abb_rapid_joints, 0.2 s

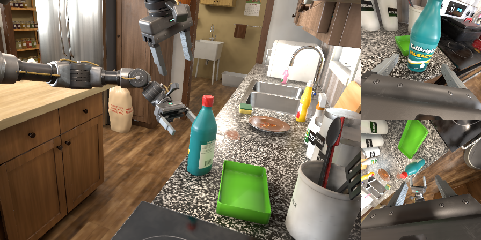R joints 140 9 -111 82 -69 32 62, 582 -62 383, 37 14 -92, -89 -23 -39, 72. L joints 74 30 -69 61 -43 32 -128, 717 111 122, 25 -91 -34, -96 -26 0, 110. Torso joints 756. Camera 308 -666 500, 41 83 -37, 91 -41 8
T_ROB_R: MoveAbsJ [140.2,8.7,-111.0,81.9,-69.1,32.2,62.1], vmax, fine, tool0;
T_ROB_R: g_MoveTo 72.0;
T_ROB_L: MoveAbsJ [74.0,30.1,-69.2,61.4,-43.3,31.9,-127.9], vmax, fine, tool0;
T_ROB_L: g_MoveTo 110.0;
Set_torso [756.0];

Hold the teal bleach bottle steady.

T_ROB_L: MoveAbsJ [74.0,24.7,-70.3,57.3,-41.1,30.1,-127.8], vmax, fine, tool0;
